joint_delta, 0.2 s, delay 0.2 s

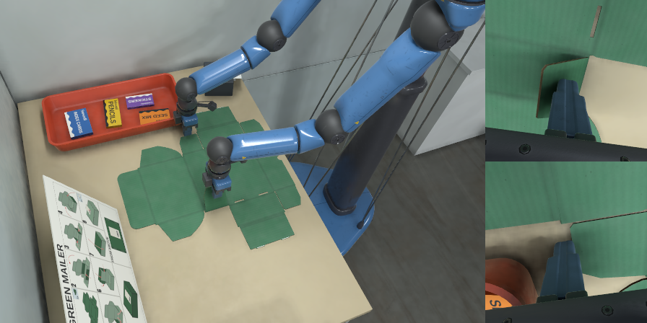R joints -9 30 43 -3 -73 5, 577 -150 792, 0 -5 -100, -7 100 -5, 0. L joints -7 21 65 0 -86 12, 553 157 834, 0 0 -100, -8 100 0, 0. Torso joints 777. Base. Camera 795 851 1996, -25 -55 -80, -95 31 8

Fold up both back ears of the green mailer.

R494505491499501506501 L482529382502589518500 B500500500
